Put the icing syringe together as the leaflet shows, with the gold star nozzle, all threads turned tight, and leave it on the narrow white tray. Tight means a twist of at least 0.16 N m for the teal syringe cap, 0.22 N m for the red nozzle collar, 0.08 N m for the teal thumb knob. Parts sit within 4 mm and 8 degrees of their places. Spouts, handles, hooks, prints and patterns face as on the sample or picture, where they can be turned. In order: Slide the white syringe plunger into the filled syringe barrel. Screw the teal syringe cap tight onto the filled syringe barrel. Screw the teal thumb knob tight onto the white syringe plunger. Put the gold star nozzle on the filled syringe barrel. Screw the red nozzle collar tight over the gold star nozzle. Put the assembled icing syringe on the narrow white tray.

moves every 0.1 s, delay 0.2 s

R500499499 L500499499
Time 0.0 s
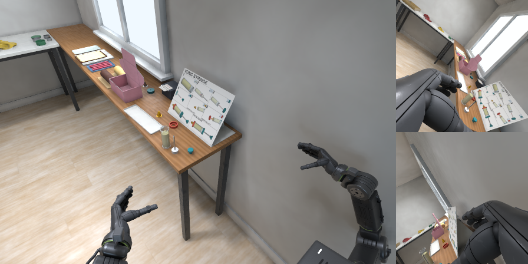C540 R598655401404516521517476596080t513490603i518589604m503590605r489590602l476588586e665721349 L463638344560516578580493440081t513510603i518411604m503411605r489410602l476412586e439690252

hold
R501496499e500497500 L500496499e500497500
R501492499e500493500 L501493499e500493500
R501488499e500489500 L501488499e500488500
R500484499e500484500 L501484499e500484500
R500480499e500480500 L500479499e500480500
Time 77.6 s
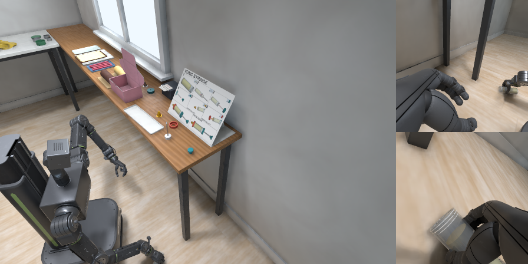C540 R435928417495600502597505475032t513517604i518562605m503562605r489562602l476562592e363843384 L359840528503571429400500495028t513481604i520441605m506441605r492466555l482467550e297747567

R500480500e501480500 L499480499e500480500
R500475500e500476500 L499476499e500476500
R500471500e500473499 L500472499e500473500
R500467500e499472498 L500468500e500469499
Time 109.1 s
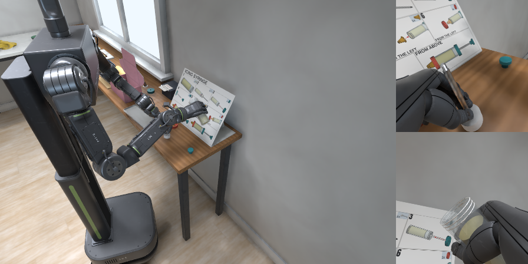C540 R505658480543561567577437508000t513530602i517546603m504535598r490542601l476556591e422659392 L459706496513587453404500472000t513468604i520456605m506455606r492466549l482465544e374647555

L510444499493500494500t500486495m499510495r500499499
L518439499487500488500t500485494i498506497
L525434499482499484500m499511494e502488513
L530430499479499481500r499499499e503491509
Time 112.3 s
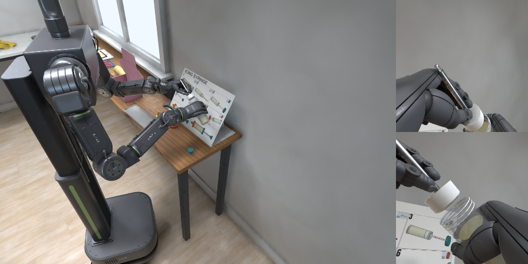C540 R505658480543561567577437508000t513530602i518547603m504535598r490541600l477556591e422659391 L490641488566526429426541446000t512467604i520456604m507455606r491464547l482465543e377659533

L499499499499500500500
L499500498498500499500
L500501497498501499500
L500502496498501499500t501486494i499503499m498513493
L500502496
L501502496t501486495i499504499m499514492
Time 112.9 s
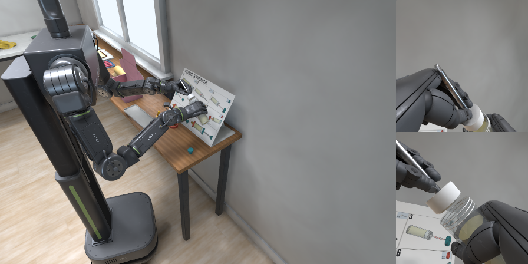C540 R505658480543561567577437508000t514530602i518547604m504534597r490541600l477555591e422659391 L490641488566525429427541446000t512467604i520456604m507455606r491464547l482465543e376659532

L501502496t500489496i498506498m502508495
L501502496t501491496m501501499
Ri499491497m500498499l500499500 L501502496i498507497m500501500
L501502496
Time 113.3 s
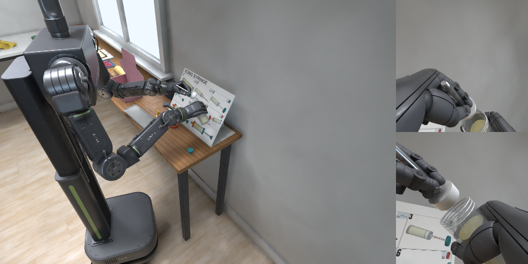C540 R505658480543561567577437508000t514530602i518547604m504534597r490541600l477555591e422659391 L490642487566524428426541446000t513461602i520455605m504463602r491464547l482465543e377660531

L501502496
L501502497m500502499
L501501497
hold
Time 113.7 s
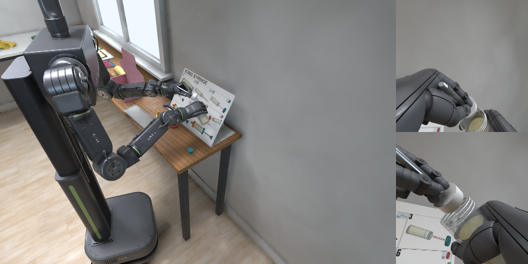C540 R505658480543561567577437508000t514530602i517547603m504534597r490541600l477555591e422659391 L491643485566524428426541446000t514461602i520455605m505463602r491464547l482465543e377660529

R499499500t500521492m500499500 L498499500
L498499500
hold
L499499500
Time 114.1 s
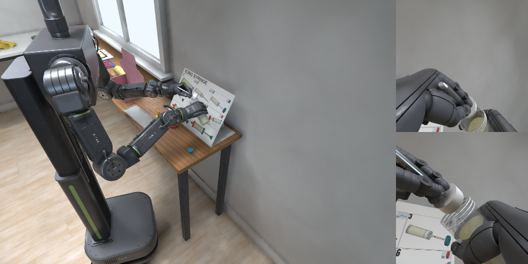C540 R506658480543561567578437508000t514530602i517547603m504535597r490541600l477555591e422659391 L492643485566523428427541446000t514461602i520455605m505463602r491464547l482465543e378660529

hold
hold
L497497502
L494494505
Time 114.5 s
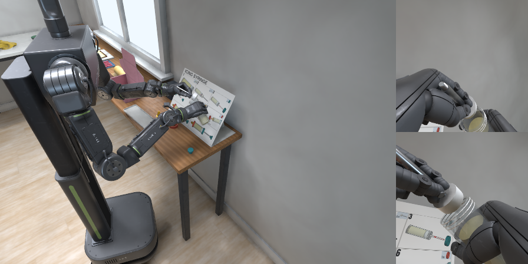C540 R506658480543561567577437508000t514530602i517547603m504535598r490541600l477555591e422659391 L491643485566524428426541446000t514461602i520455605m505463602r491464547l482465543e377660529

L492491508
L492491509
L494493507
hold
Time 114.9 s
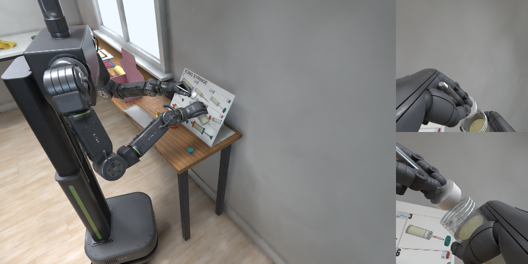C540 R506658480543561567577437508000t514530602i517547603m504535598r490541600l477555591e422659391 L490642486566524428426541446000t514461602i520455605m505463602r491464547l482465543e377660531

hold
hold
Rt499522491l500499500
hold
L499500500500501500500
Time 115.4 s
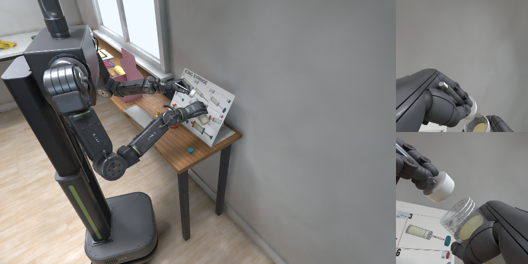C540 R506658480543561567577437508000t514530602i517547603m504535598r490541600l477555591e422659391 L489640488566524428426541446000t514461602i520455605m505463602r491464547l482465543e376659533

L499500500500502501500
L499500500500504502500
L499499500499505504500
L499499500499507505500
L499499500499509507500
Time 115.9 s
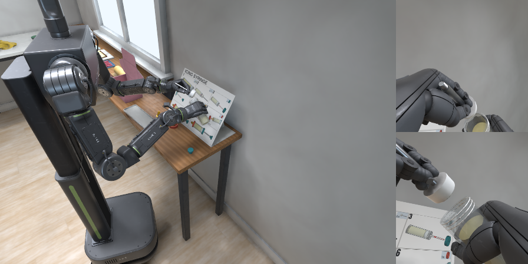C540 R506658480543561567577437508000t513530602i517547603m504535598r490541600l477555591e422659391 L489640488565524428426540447000t514461602i520455605m505463602r491464547l482465543e377658535

L500499500499510508500
L500499500499511509500
L500499500499511509500
L499499500499512509500
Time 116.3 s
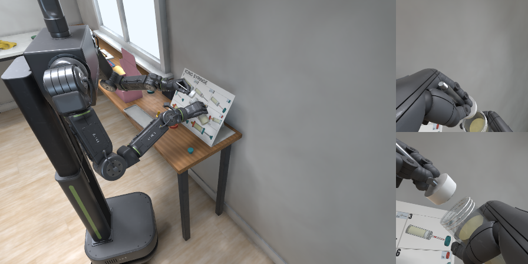C540 R506658480543561567577437508000t513530602i517547603m504535598r490541600l477555591e422659391 L489640488556527422418534454000t514461602i520455605m505463602r491464547l482465543e381654544

L499500500499512509500
L499500500499512509500
L500500500499511509500
L500499500500511509500
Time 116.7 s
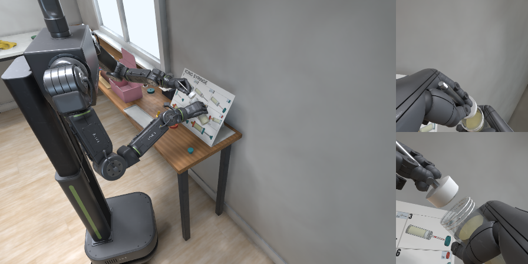C540 R506658480543561567577437508000t513530602i517547603m504535598r490541600l477555591e422659391 L489640488542531415410525464000t514461602i520455605m505463602r491464547l482465543e387645556

L500499500500511508500
L500499500500510507500
L500500500499508506500
L499500500500506505500
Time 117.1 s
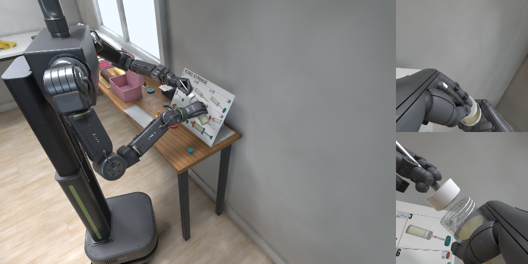C540 R506658480543561567577437508000t513530602i517547603m504535598r490541600l477555591e422659391 L489641487528534410404515476000t514461602i520455605m505463602r491464547l482465543e394634566

L499499500
hold
hold
hold
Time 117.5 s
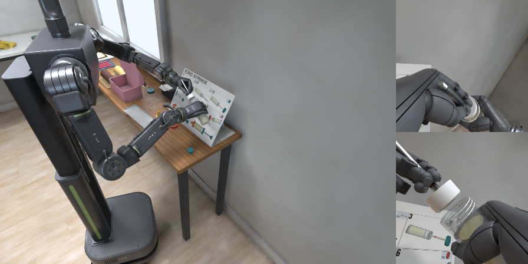C540 R506658480543561567577437508000t513530602i517547603m504535598r490541600l477555591e422659391 L489641488519534408402509483000t514461602i520455605m505463602r491464547l482465543e399625570

hold
hold
hold
L498499498
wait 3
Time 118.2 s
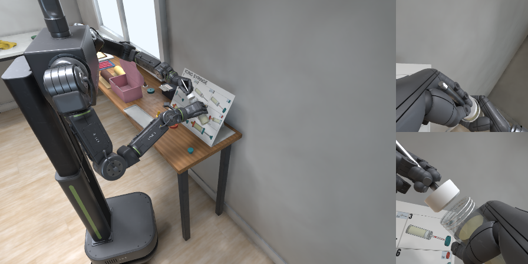C540 R506658480543561567577437508000t513530602i517547603m504535598r490541600l477555591e422659391 L489641488519535408402509483000t514461602i520455605m505463602r491464547l482465543e400624571

hold
L500500499
L501501498
L502502497
L502502496
L502502496
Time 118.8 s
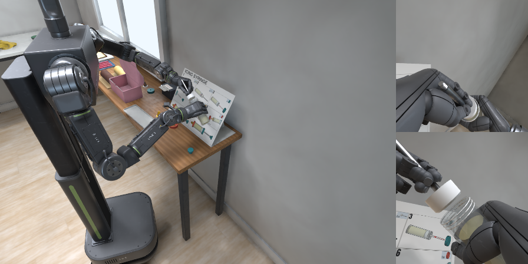C540 R506658480543561567577437508000t513530602i517547603m504535598r490541600l477555591e422659391 L489641487519535408402509483000t514461602i520455605m505463602r491464547l482465543e400624570

L501502495
Rm500499500r500499500 L501502496
L501502496
L501502496
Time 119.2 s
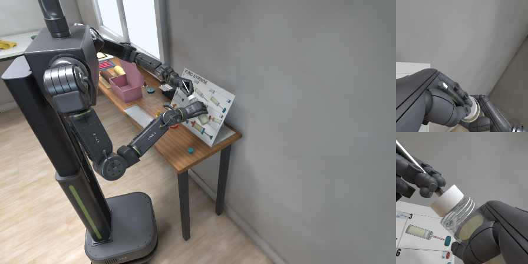C540 R506658480543561567577437508000t513530602i517547603m504535598r490541600l477555591e422659391 L490642487519535408402509484000t514461602i520455605m505463602r491464547l482465543e401625570

L501502496
L501502495
R498498499500500500500 L501502495
L501502495
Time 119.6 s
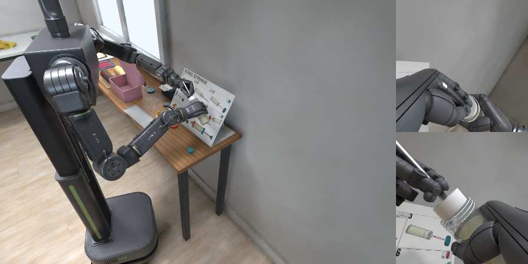C540 R506658480543561567577437508000t513530602i517547603m504535598r490542601l477555591e422659391 L491643486519535408402509483000t514461602i520455605m505463602r491464547l482465543e401626569

R499499499 L498499500
R499499500
hold
hold
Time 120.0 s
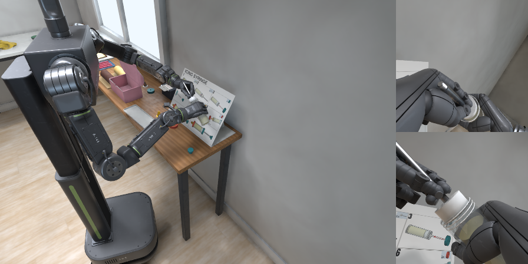C540 R506658480543561567577437508000t513530602i517547603m504535598r490542601l477555591e422659391 L491643485519535408402509483000t514461602i520455605m505463602r491464547l482465543e402627568

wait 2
L499499498
L500500497
L501501496
L502502495
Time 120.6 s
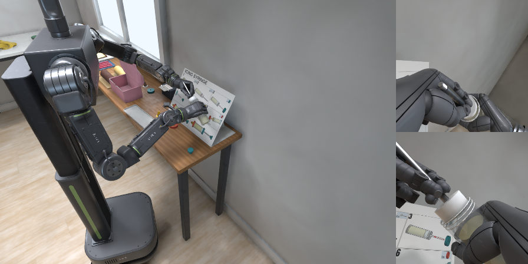C540 R506658480543561567577437508000t513530602i517547603m504535598r490542601l477555591e422659391 L491643485519535408402509483000t514461602i520455605m505462602r491464547l482465543e402626568

L502503494
L502504493
L502505493
L503505493
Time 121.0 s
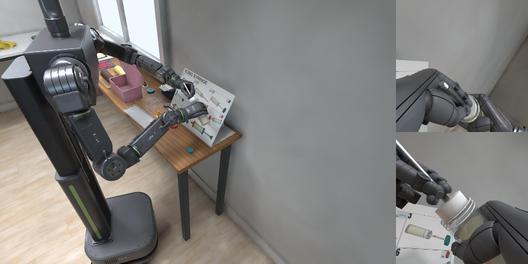C540 R506658480543561567578437508000t513530602i517547603m504535598r490542601l477555591e422659391 L492644484519535408402509483000t514461602i520455605m504463602r491464547l482465543e402627567

L503506492
L503506492
L503506492
L503505492
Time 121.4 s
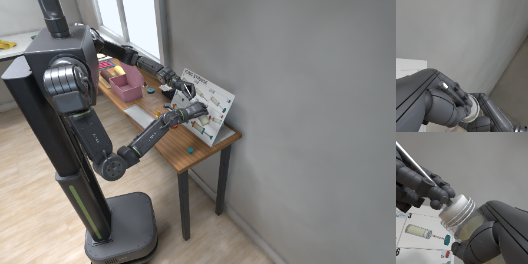C540 R506658480542561567578437508000t513530602i517547603m504535598r490542601l476555591e422659391 L493645483519535408402509483000t514462602i520456605m504464601r491464547l482465543e403628566

L502505492
hold
hold
hold
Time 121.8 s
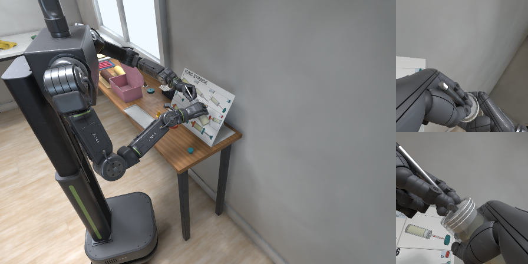C540 R506658480542561567578437508000t513530602i517547603m504535598r490542601l476555591e422659391 L494646481519535408402509483000t514462602i520456605m504464601r491464547l482465543e404630564

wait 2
L500502496
L501503495
L502504494
L502504494
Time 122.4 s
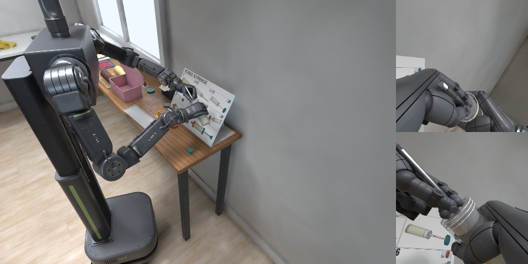C540 R506658480542561567578437508000t513530602i517547603m504535598r490542601l476555591e422659391 L494646481519535408402510483000t514462602i520456605m504464601r491464547l482465543e405630564

L502504494
L501504494
L501504494
hold
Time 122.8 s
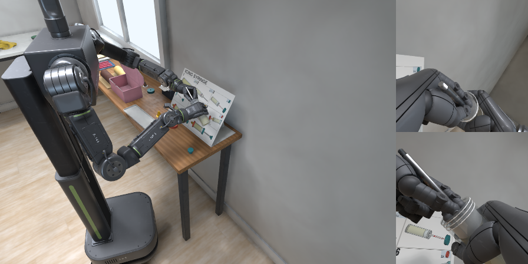C540 R506658480542561567578437508000t513530602i517547603m504535598r490542601l476555591e422659391 L495647480519535408402509483000t514462602i520456605m504464601r491464547l482465543e405631563

L501503495t501490496
hold
Lm500499501
hold
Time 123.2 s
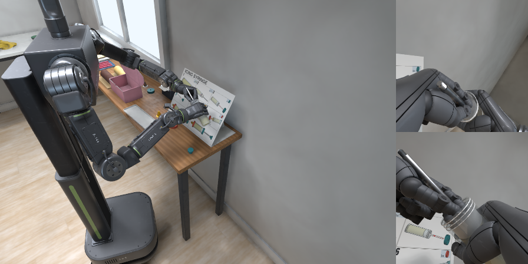C540 R506659479542561567578437508000t513530602i517547603m504535598r490542601l476555591e422659391 L495648479519535408402510483000t514462602i520456605m504465601r491464547l482465543e406631562

L499502496
hold
L498501497
L497500499
L496498501
L495497502t500491496
Lt500496498i499503499
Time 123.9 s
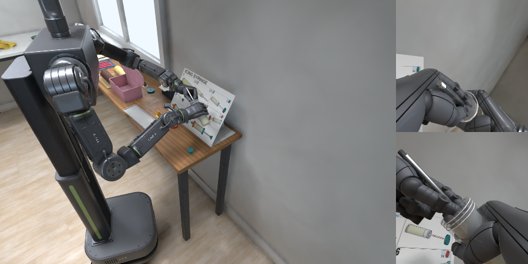C540 R506658480542561567578437508000t513530602i517547603m504535598r490542601l476555591e422659391 L495648480519535408402510483000t514462602i520456605m504465601r491464547l482465543e406631562

L497498501t500501500i500501500m500501500
L498499500t500502500i500499499m500500499
Lt500502500i500499499m500499499
Lt499503500i500498499m500497499
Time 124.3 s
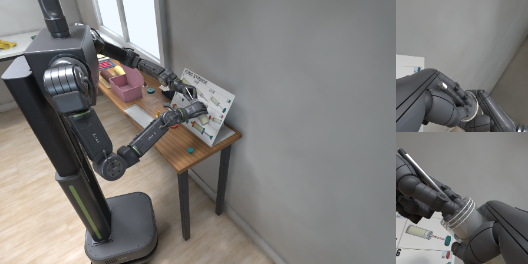C540 R506658480543561567577437508000t513530602i517547603m504535598r490542601l476555591e422659391 L494647480519535408402509483000t514462602i520454605m504464602r491464547l482465543e405630563

Lt499504500i500496500m500496500
Lt499508502i499493501m500486503r500501503l501502502
Lt498509502i500493501m501483504l500501502
Lt498510503i499494501m501480506r500502506l500501504
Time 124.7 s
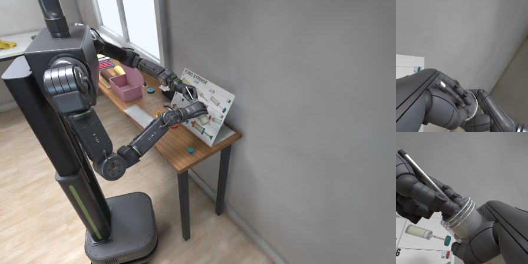C540 R506658480543561567577437508000t513530602i517547603m504535598r490542601l476555591e422659391 L494647480519535408402509483000t515464602i521451604m504462600r491464547l482465543e405630564

Lt498512503m502479506r500500504l500501502
L499499499t498514504m502479506r500500503l501502503
L498497501t498517504i499499500m502478506r500500502l501501503
Rt501521492r500497499 L496495503t498524503i499494499m501472504
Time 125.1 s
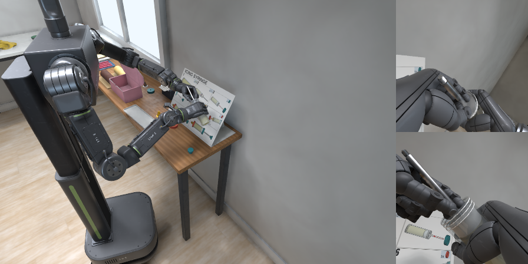C540 R506658480543561567578437507000t513530602i517547603m504535598r490542601l476555591e422659391 L494647481519535408402509483002t514464602i520445606m505455601r491466552l481466546e405630564

L494493507t497529502i499492499m501468503r500500502
L493491511t499514500m501469503l500500501
Rr500501501l501499500 L492489514t500498499m502473502r500500501
Ri500488496r500502501 L489488517t501492500i500503500m501486501
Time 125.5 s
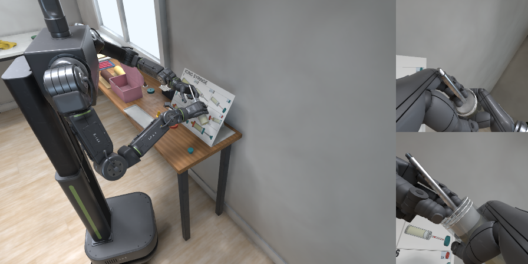C540 R506658480542561567578438508000t514530602i517548604m504535598r489540600l477555591e423659391 L493646482519535408402509483039t512489605i520435605m505438604r491466555l482467549e404629565

L487484521i501504501m500492501
Ri500490496r500499499 L483480524500500500500m499512500
Ri500491497r500497498 L480477526t500498500m499519500
L480478524m499517499
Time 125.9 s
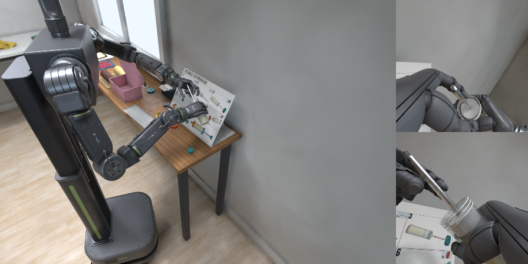C540 R506658480543561567578437508000t514530602i517547603m504535598r489543601l477555591e422659391 L490643487519535408402509483042t512483605i519438605m506419606r491466555l482467550e401625570

L483482520i500502499
L488487513m500504499
Rr500500501 Li500502499
hold
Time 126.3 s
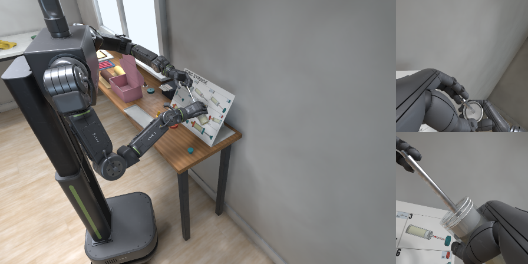C540 R506658480543561567577437508000t513530602i517547603m504535598r489541600l477555591e422659391 L484635496519535408402509483030t512481605i520440605m505438605r491466555l482467550e395616577

hold
Li500499500
hold
L498500500t500504500i500495500m500496500
L496501504503501498500t500510500i500490500m500491500
L493503511506502495500t500515500i500486500m500486500
